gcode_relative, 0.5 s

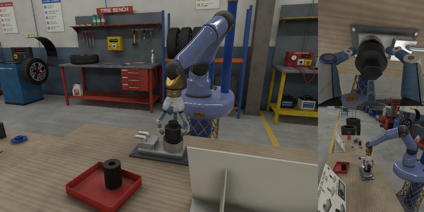R 509 -29 120, -1 -1 -100, -40 -92 1, 78, tips 0 -47 146, 41 24 146, -40 23 146. Camera 1265 181 475, -90 -32 -30, -34 94 -1

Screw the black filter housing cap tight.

G91 G1 X-0.1 Y0.3 Z-0.4 A0.3 B-0.2 C62.8 S78.3
